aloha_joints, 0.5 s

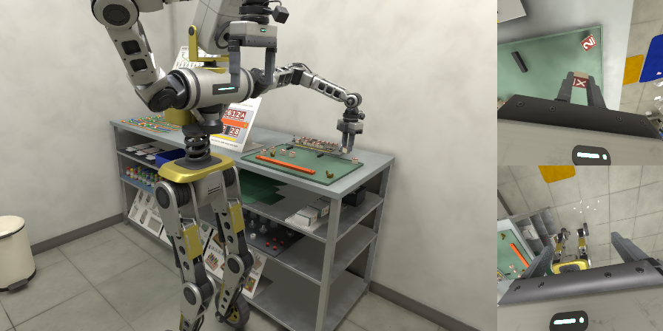R joints 148 39 -115 99 -45 98 -126, 365 -173 1267, 0 0 -100, 0 -100 0, 110. L joints 39 98 -59 91 -84 70 60, 311 566 940, 0 0 -100, 92 -40 0, 25. Torso joints 464. Base. Camera 839 -754 1326, -60 73 -34, 76 64 2
[0.688, 1.712, -1.036, 1.596, -1.461, 1.225, 1.054, 0.23, 2.580, 0.673, -2.002, 1.732, -0.792, 1.718, -2.198, 1.00, 0.464, 0.000, 0.000, 0.000]

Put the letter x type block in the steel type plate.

[0.703, 2.045, -1.331, 1.649, -1.203, 1.013, 1.478, 0.13, 2.581, 0.672, -2.001, 1.730, -0.792, 1.719, -2.198, 1.00, 0.463, 0.000, 0.000, 0.000]
